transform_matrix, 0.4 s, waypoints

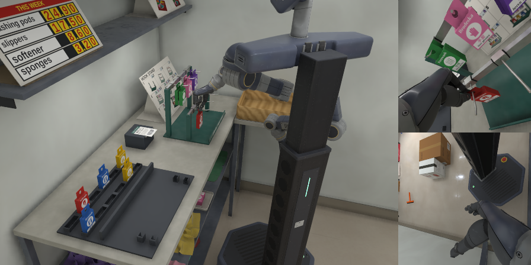R 147 -229 -22, -10 -90 -43, -49 42 -76, 96, tips 15 -12 123, 21 106 124, 4 106 125, -13 107 122, -28 104 102. L 462 216 171, -16 21 -96, -56 -82 -9, 0, tips 15 -40 125, 17 -52 126, 6 -45 63, -10 -43 56, -22 -42 51. Base. Camera -965 815 944, 79 -33 -51, -38 -92 1
right matrix: -0.863 -0.495 -0.102 0.147 -0.136 0.422 -0.896 -0.229 0.487 -0.760 -0.431 -0.022; gripper: 0.096; thumb: 0.015 -0.012 0.123; index: 0.021 0.106 0.124; middle: 0.004 0.106 0.125; ring: -0.013 0.107 0.122; little: -0.028 0.104 0.102
left matrix: 0.814 -0.560 -0.155 0.462 -0.526 -0.823 0.214 0.216 -0.248 -0.093 -0.964 0.171; gripper: 0.000; thumb: 0.015 -0.040 0.125; index: 0.017 -0.052 0.126; middle: 0.006 -0.045 0.063; ring: -0.010 -0.043 0.056; little: -0.022 -0.042 0.051
base: 0.000 0.000 0.000

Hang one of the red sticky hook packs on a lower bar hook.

right matrix: -0.863 -0.495 -0.101 0.147 -0.136 0.421 -0.897 -0.229 0.486 -0.760 -0.430 -0.022
left matrix: 0.809 -0.567 -0.152 0.464 -0.535 -0.819 0.210 0.218 -0.244 -0.089 -0.966 0.170; thumb: 0.017 -0.052 0.121; index: 0.017 -0.047 0.123; ring: -0.010 -0.042 0.056
